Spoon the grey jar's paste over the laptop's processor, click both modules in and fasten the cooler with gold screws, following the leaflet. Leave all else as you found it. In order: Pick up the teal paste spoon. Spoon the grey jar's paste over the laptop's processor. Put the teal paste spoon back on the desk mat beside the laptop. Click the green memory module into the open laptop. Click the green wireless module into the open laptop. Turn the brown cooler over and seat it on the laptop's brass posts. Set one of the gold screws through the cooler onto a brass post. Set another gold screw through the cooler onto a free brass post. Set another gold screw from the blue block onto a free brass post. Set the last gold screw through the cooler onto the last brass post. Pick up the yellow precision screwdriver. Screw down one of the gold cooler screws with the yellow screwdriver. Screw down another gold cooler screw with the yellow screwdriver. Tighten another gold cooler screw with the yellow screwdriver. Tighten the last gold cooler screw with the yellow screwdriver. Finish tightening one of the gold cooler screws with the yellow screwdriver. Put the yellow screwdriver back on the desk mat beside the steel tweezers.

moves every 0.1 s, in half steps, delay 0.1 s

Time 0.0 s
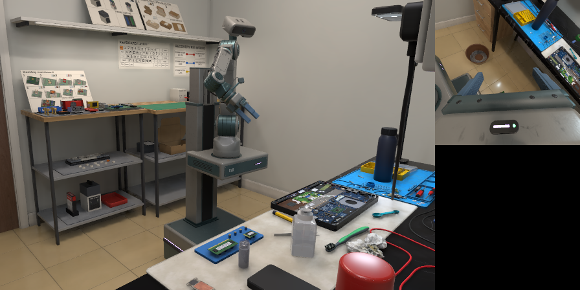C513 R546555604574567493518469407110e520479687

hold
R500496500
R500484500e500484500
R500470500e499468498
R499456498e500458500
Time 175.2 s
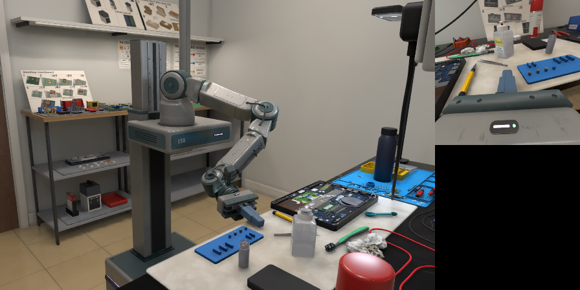C513 R535600448552517417415500447000e551544557

hold
R500496500
R500482500e500482500
R500470500e500470500
R498472501e499472498
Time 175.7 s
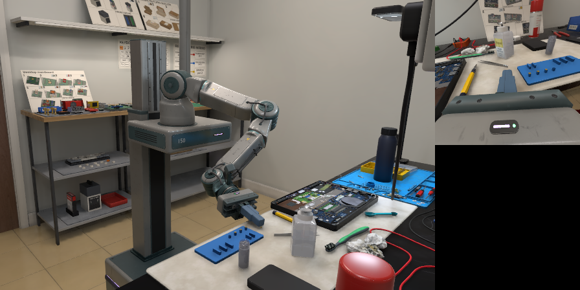C513 R535598448552518417415500447000e551543557

hold
R500498500
hold
hold
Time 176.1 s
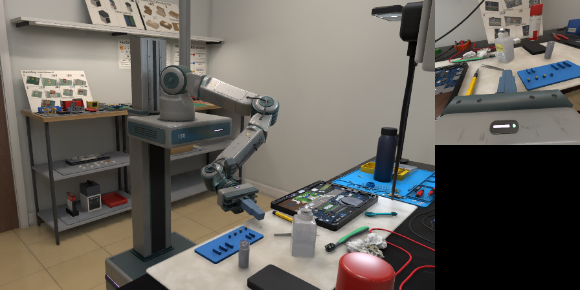C513 R535595448552518417415500447000e551539557

hold
R492498491
R484496484
R479496480
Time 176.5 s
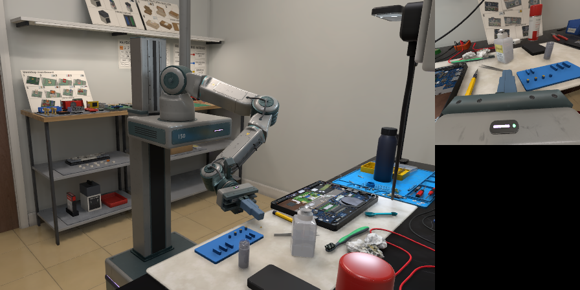C513 R534594447552518417415500447000e550539557

R482494481
R489496488
R495498496
hold
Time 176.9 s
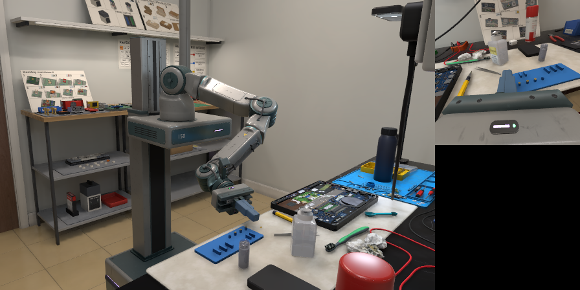C513 R531594444552518417415500447000e549540553

hold
R503498501508506504513
R504498502516514506500
R506496505521522510500
R506496505525526512500
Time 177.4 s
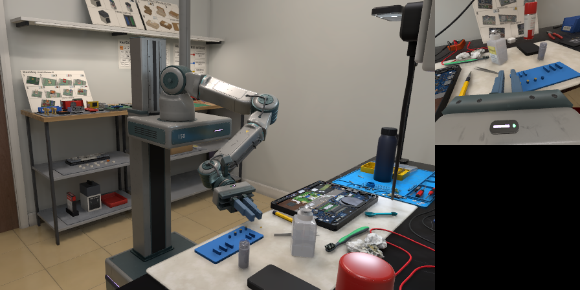C513 R531593444550522416414500449013e550536554

R509494506525526512500
R507496507527526511500
R505498507523530509500
R503498505519532504500
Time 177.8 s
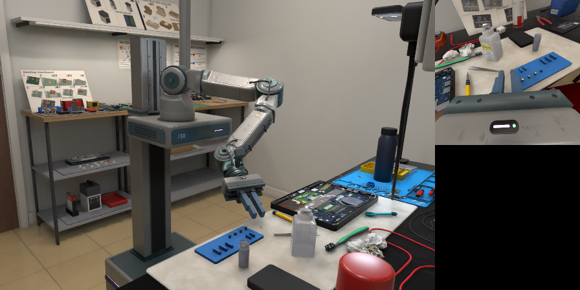C513 R532592445529542414405501468013e555520559

R505500504517534500500
R504500502516536501500
R502500503517536503500
R501502502518534502500
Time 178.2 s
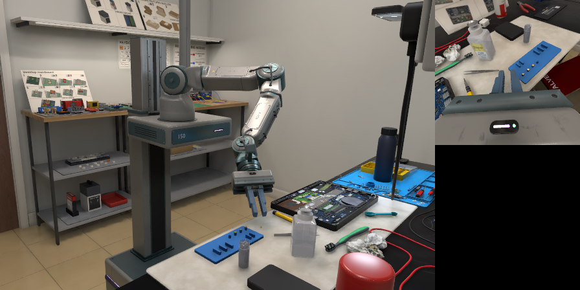C513 R533592446507553415400501492013e556509562

R500504500519532499500
R499504498523528499500
R500504500528520495500
R498504501533512492500
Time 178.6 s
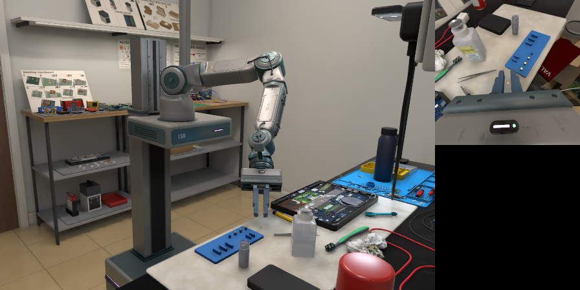C513 R533593447488564424401501516013e553498557

R500506500535510491500
R502504499535510488500
R500504500535510488500
R497504499535510488500
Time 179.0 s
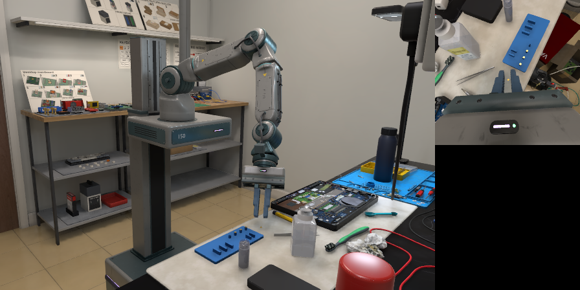C513 R533594447487581443403502525013e538481539

R500504500536510489500e412478425
R500504500536510489500
R500504500537508487500
R498506501535508488500
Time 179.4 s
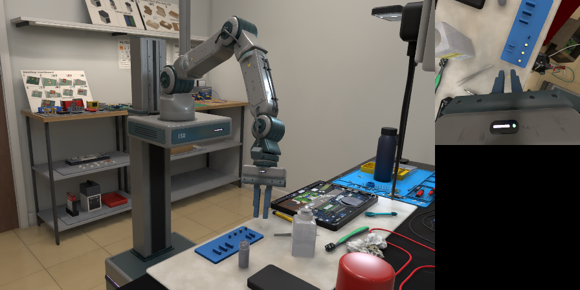C513 R533595447490594467406502533013e520475524

R499506503535510488500
R501508504534510489500
R498510501524506493500
R499512498515504494500
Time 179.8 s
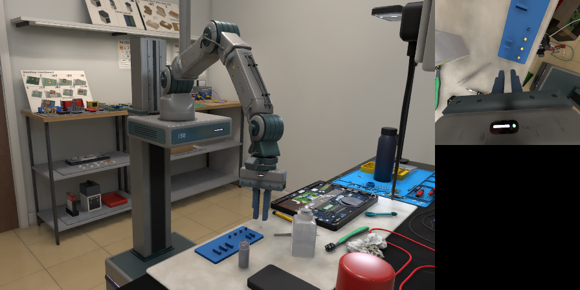C513 R533596448497600492408500540013e507480513

R502518499
R500524500
R500518500
hold
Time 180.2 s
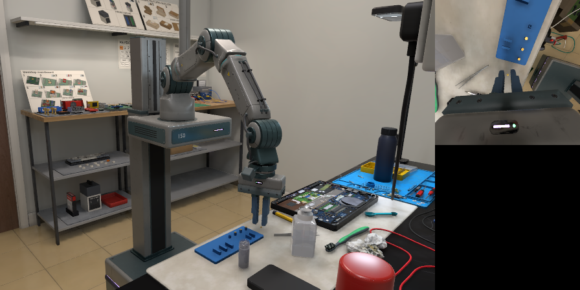C513 R533600447499600499409500541013e505485510

hold
hold
R501504504
R502508506
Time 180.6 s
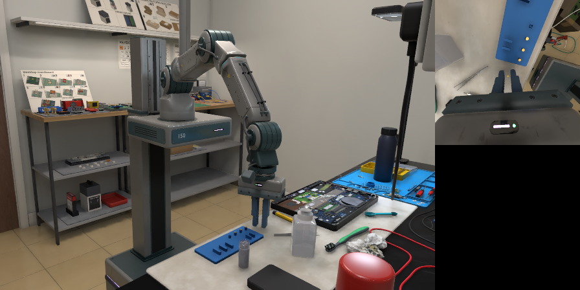C513 R533601447500600499409500541013e505486510

R502510506
R501508504
R501506502
R500504500
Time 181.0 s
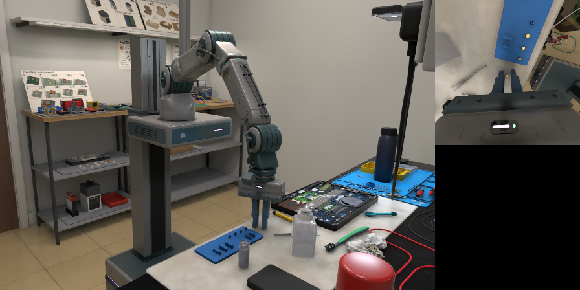C513 R534602448499600499409500541013e505486510

hold
R500500500
hold
hold
R500500500
R500502500
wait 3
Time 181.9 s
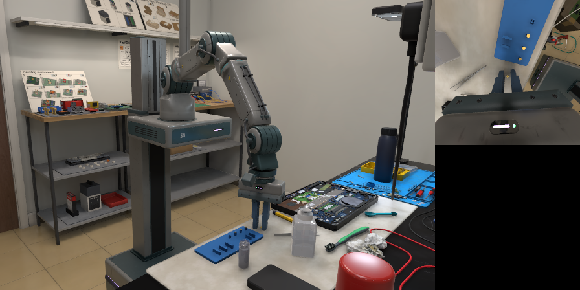C513 R534603448499600499409500541013e505487510

R500502500500500500497
R500502500500500500496
hold
hold
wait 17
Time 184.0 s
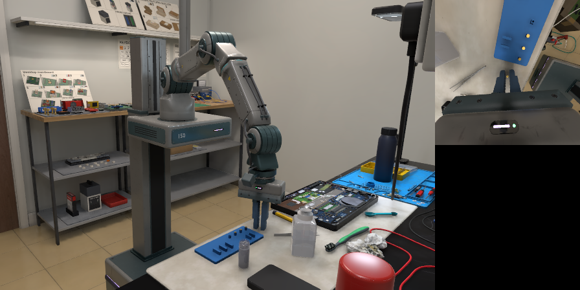C513 R534603449499600499409500541008e505487510

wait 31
R500502500500500500497
hold
hold
hold
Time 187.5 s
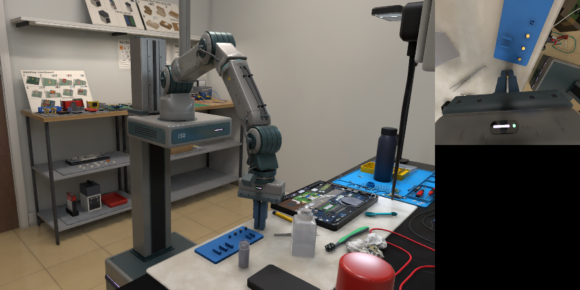C513 R534603448499600499409500541004e505487510

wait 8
R500500500
R500492500e508492504
R500486500e508486504
R503488501e504488502
hold
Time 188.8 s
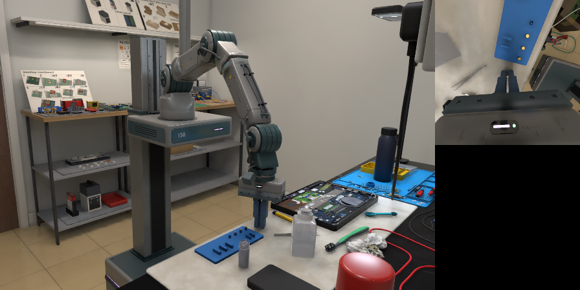C513 R534601448499600499409500541004e506485510

hold
hold
hold
R498488501496498501500
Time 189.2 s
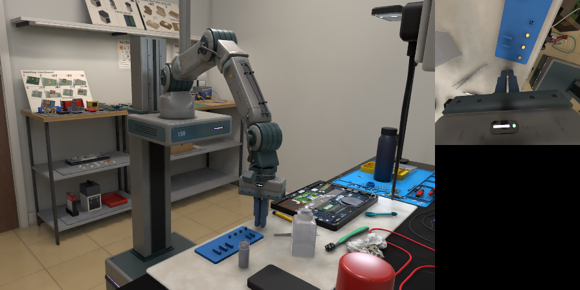C513 R534601449499600499409500541004e506485510

R499478503489498502500
R499480503478494508500
R500490500471492510500
R500496500466490511500
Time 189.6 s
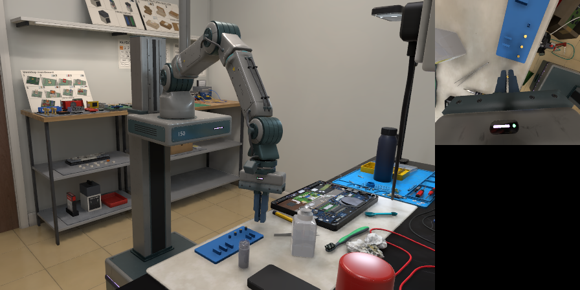C513 R534598449496599488408501538004e509480513

R500494500465490512500
R501494502465490512500
R501494502466490511500
R499494503465490509500
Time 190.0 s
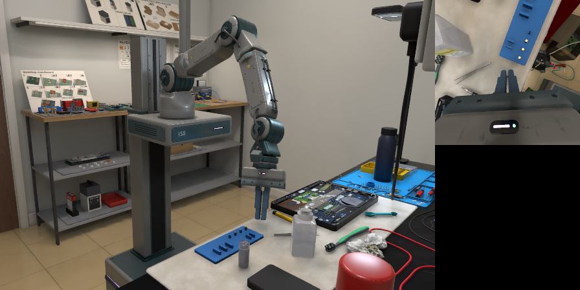C513 R534597449490592463405502531004e522475524

R499494503464490511500
R501494502465492512500
R500494500465492512500
R498494501465490512500
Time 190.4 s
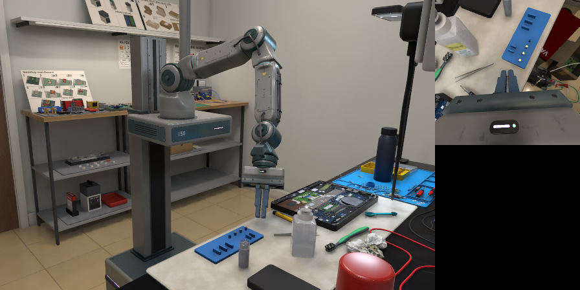C513 R534595449487579440403502524004e540481540

R498494501465488509500
R501494502468484507500
R501494502473478504500
R502496503480472502500
